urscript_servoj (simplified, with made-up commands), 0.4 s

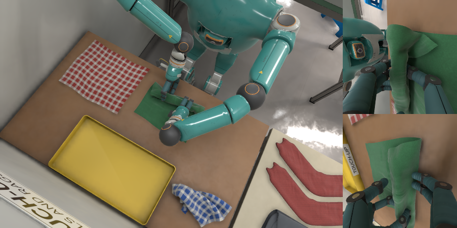R joints 150 54 -109 130 72 -65 -68, 483 -48 835, 50 5 -86, -87 1 -50, 50, tips 0 -34 145, 12 33 147, -12 33 147. L joints 123 31 -95 48 -37 115 47, 482 45 829, -78 -5 -62, 62 0 -78, 8, tips 0 13 145, 12 -12 147, -12 -13 146. Torso joints 311. Base. Camera 824 98 1669, -31 -10 -95, -49 87 7
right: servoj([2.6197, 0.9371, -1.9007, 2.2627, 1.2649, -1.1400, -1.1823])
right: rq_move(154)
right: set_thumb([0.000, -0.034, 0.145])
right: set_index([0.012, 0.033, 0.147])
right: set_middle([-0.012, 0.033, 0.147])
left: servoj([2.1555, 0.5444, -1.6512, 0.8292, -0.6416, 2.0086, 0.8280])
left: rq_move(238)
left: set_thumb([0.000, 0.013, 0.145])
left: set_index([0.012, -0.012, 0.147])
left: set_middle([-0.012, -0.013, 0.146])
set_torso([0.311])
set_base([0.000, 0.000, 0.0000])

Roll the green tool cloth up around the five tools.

right: servoj([2.6336, 0.9301, -1.9187, 2.2661, 1.2715, -1.1219, -1.1724])
right: rq_move(172)
right: set_thumb([0.000, -0.029, 0.145])
right: set_index([0.012, 0.029, 0.147])
right: set_middle([-0.012, 0.028, 0.147])
left: rq_move(255)
left: set_thumb([0.000, 0.009, 0.143])
left: set_index([0.012, -0.009, 0.145])
left: set_middle([-0.012, -0.009, 0.145])
set_base([0.000, 0.000, -0.0001])
